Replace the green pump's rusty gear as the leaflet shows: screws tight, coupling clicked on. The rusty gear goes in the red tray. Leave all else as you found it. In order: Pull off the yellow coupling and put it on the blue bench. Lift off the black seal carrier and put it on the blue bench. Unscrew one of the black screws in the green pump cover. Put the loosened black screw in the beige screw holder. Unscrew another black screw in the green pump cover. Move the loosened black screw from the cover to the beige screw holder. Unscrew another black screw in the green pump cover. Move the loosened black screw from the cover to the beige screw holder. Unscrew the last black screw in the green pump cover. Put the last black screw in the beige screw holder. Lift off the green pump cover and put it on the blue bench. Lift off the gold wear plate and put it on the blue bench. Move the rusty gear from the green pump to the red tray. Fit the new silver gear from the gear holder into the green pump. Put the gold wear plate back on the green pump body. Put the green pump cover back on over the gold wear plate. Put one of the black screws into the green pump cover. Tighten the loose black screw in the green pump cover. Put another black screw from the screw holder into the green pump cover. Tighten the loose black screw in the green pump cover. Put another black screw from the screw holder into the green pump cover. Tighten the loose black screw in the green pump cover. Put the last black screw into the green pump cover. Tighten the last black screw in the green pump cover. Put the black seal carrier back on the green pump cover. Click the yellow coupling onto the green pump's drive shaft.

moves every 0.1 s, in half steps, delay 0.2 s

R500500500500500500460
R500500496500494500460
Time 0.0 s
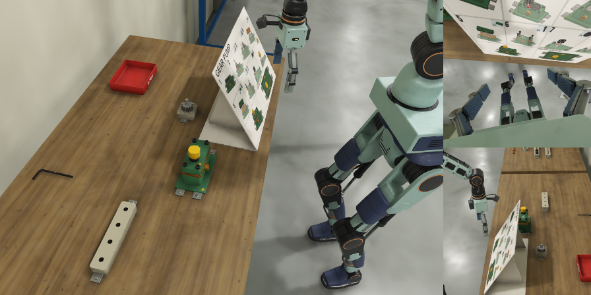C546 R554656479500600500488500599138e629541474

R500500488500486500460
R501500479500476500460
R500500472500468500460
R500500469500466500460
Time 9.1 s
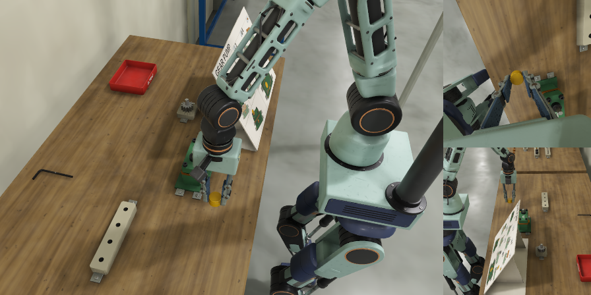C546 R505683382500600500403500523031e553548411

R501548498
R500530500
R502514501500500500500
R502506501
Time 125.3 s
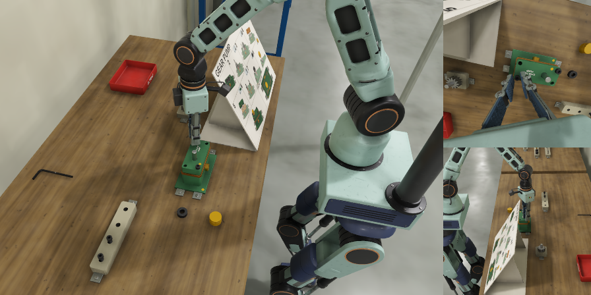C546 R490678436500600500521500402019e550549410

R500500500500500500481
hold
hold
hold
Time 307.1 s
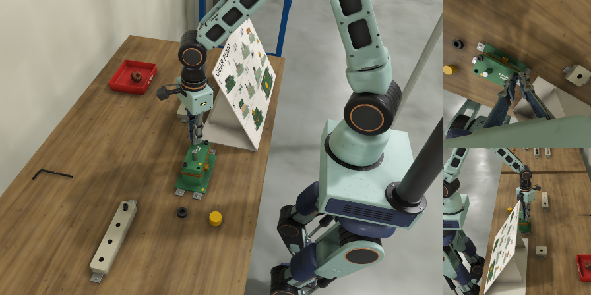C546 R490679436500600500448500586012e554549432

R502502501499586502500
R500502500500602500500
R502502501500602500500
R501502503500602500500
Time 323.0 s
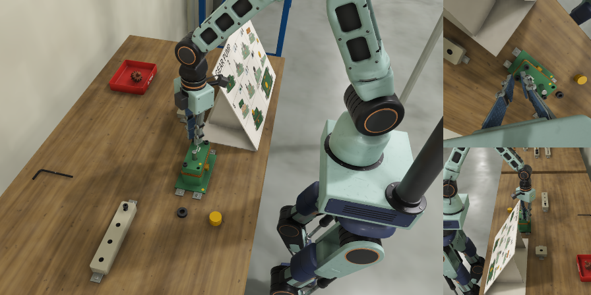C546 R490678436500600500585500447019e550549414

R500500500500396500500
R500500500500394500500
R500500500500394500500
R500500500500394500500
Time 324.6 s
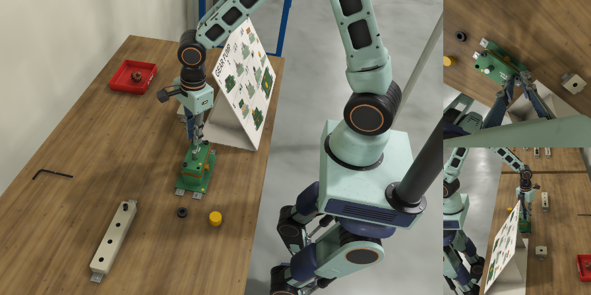C546 R490678436500600500435500576019e555549432

R500500500500500500481
hold
hold
hold
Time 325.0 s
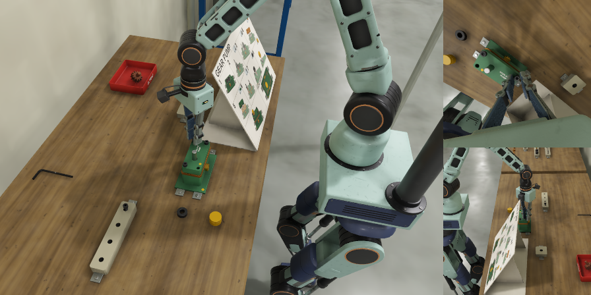C546 R490678436500600500435500576012e555549432

hold
hold
R500500500500522500500
R500500500500564500500
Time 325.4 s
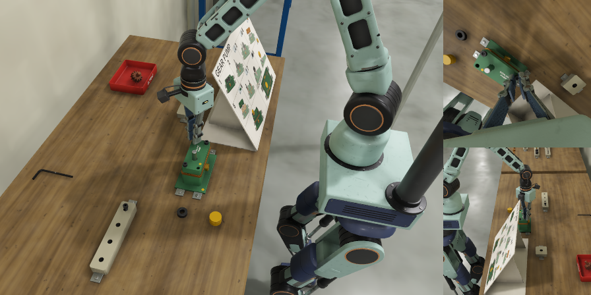C546 R490678436500600500437500578011e555549431

R500500500500594500500
R500500500500602500500
R500500500500606500500
R500500500500606500500
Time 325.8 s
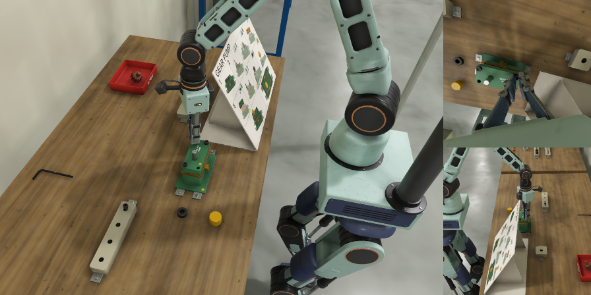C546 R490678436500600500502500600011e554549427

R500500500500608500500
R500500500499606502500
R500500500499604502500
R500502500500606500500
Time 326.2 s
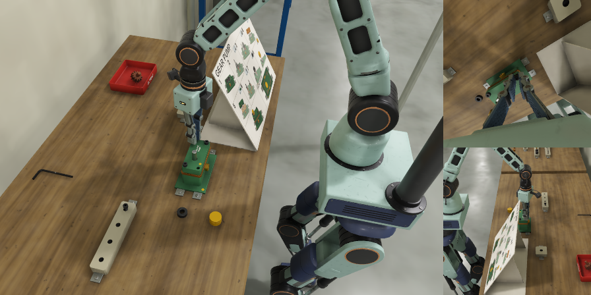C546 R490678436500600500567500574011e553548422

R500502500498606499500
R500502500499606502500
R500502500500606500500
R500502500500606500500
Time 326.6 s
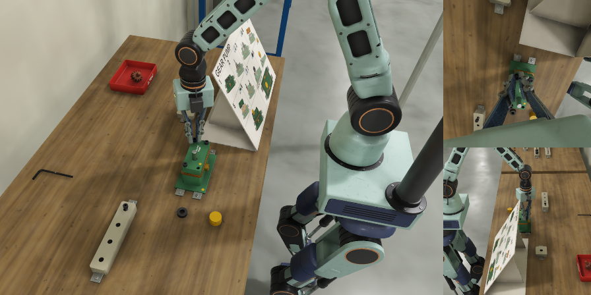C546 R490678436500600500600500502011e551548417

R500502500500606500500
R502502501500604500500e496502484
R502502501499604502500
R502502501499606502500
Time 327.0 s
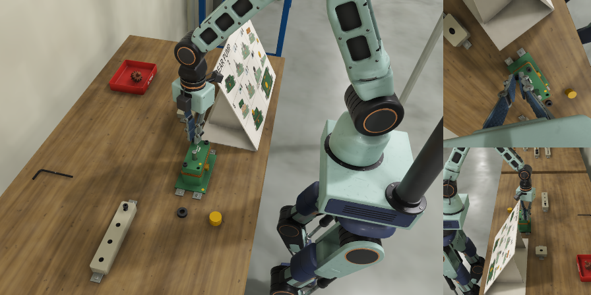C546 R490678436500600500564500423011e550549412

R502502501500588500500
R499502502501544498500
hold
hold
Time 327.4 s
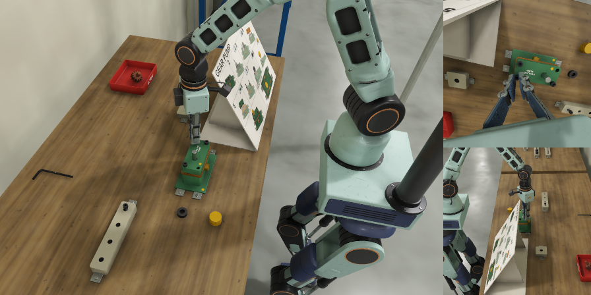C546 R490678436500600500519500402011e549549408

R501502503500498500510
R501502503500498500508
hold
R501502498
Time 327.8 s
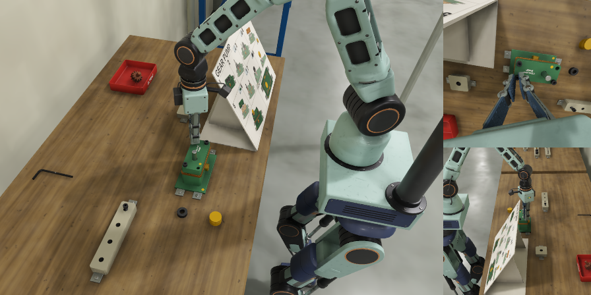C546 R489678436499600500518500402018e549549409

R501502498500494500500
R501502498500458500500
R500502500501416498500
R497500501500398500500
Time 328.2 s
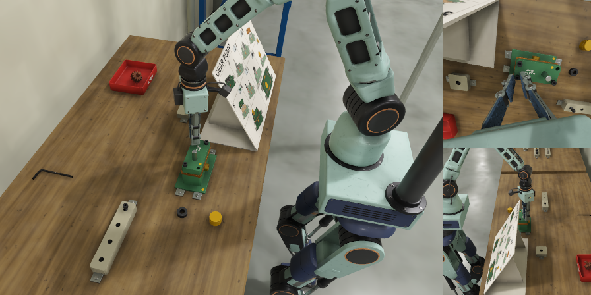C546 R490678436500600500531500405019e550549409

R498500499500394500500
R500500500500392500500
R500500500500396500500
R500498500500396500500
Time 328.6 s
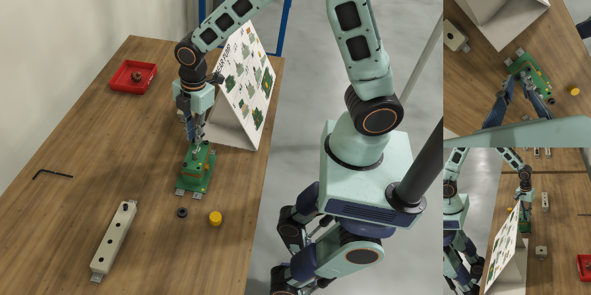C546 R490679436500600500594500466019e550549414

R500498500500394500500
R500500500500392500500
R500500500500396500500
R500500500500396500500
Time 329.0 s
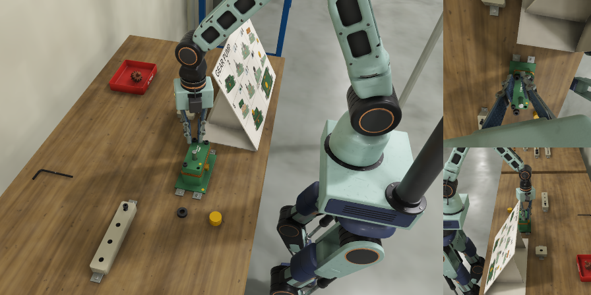C546 R490679436500600500590500544019e552548419

R500500500502394501500
R500500500502394501500
R498500499500394500500
R498500499501394498500
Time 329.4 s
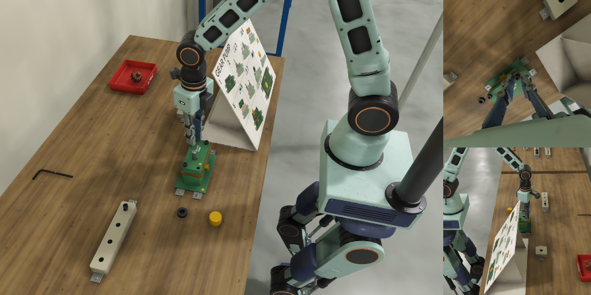C546 R490678436499600500530500595019e553548424

R500500500501394498500
R500500500500394500500
R500500500500402500500
R500500500500436500500
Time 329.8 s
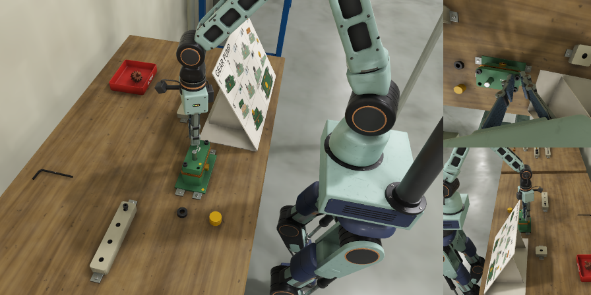C546 R489678436500600500460500592019e554549429

R500500500500476500500
hold
hold
R500500500500500500481
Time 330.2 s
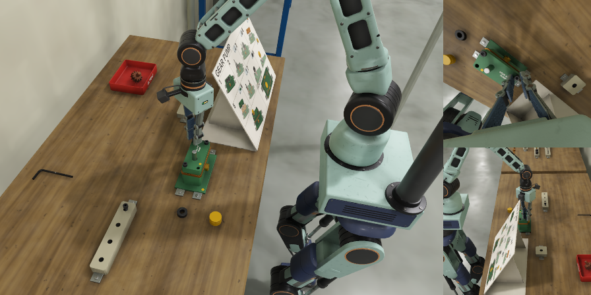C546 R490678436500600500436500577019e554549431

hold
hold
hold
R500500500
hold
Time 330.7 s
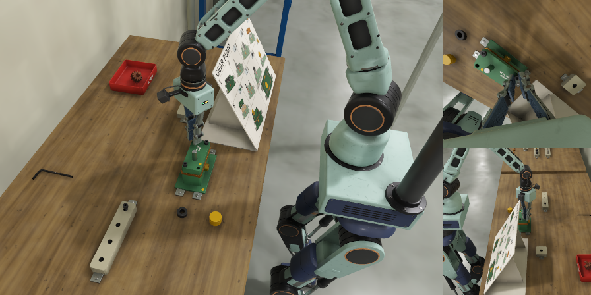C546 R490679436500600500435500576012e554549431

R500500500500522500500
R500500500500564500500
R500500500500594500500
R500500500500604500500e498498485
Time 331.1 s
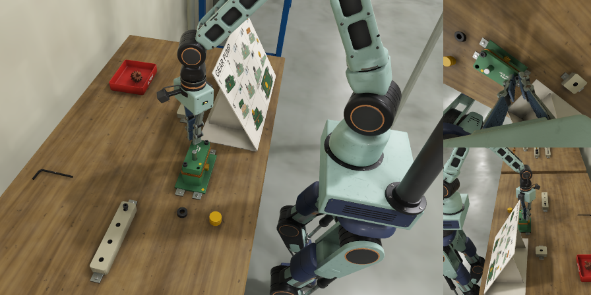C546 R490679436500600500454500589012e554549429

R500500500499606502500
R500500500499606502500
R500500500498608499500
R500500500498606499500
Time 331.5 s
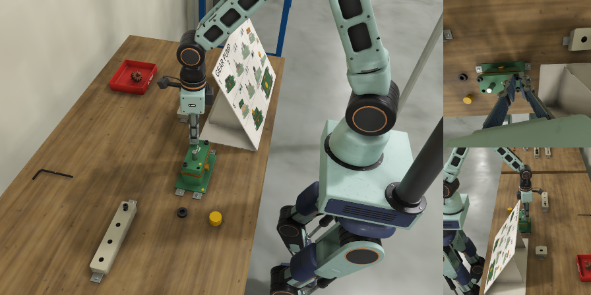C546 R490679436499600500533500595012e553548425

R500500500499606502500
R500500500499604502500
R500500500500604500500
R500500500500606500500
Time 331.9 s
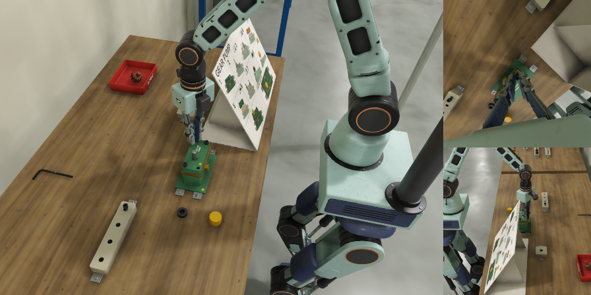C546 R490679436500600500586500551012e552548420

R500502500500608500500
R500502500500606500500
R502502501500606500500
R502502501500606500500
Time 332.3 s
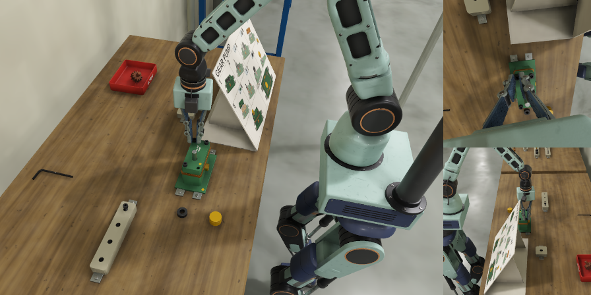C546 R490679436500600500593500463012e551549415

R502502501500608500500
R502502501500606500500
R502502501500586500500
R501502503500542500500
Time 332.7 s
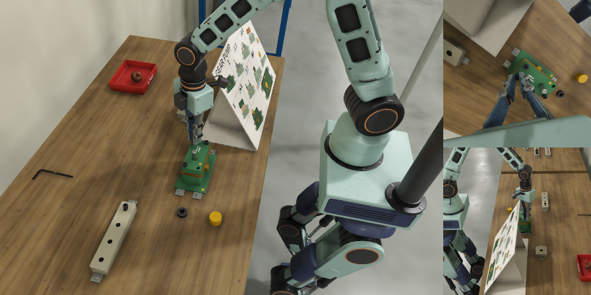C546 R489679436500600500536500407012e549549409

hold
hold
R500500500500500500500
hold
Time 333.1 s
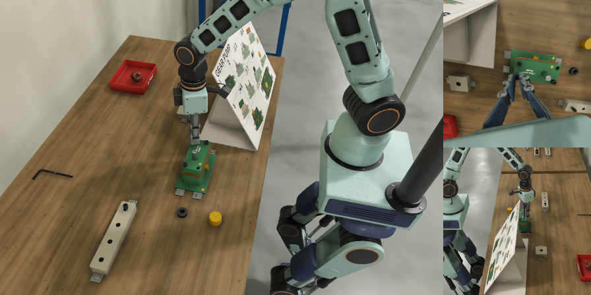C546 R489679436500600500518500402012e549550408

hold
hold
R500500500500500500510
R500500500500500500507
hold
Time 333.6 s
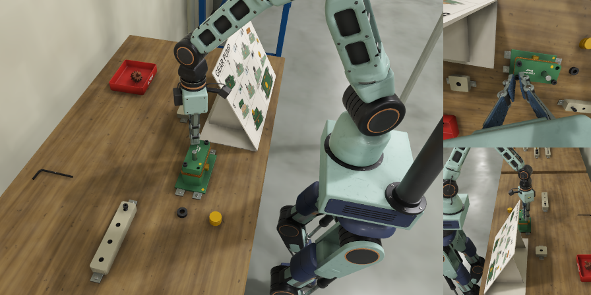C546 R490678436500600500517500402015e549550408

hold
R500500500500498500500
R499500502500466500500
R499500502500424500500
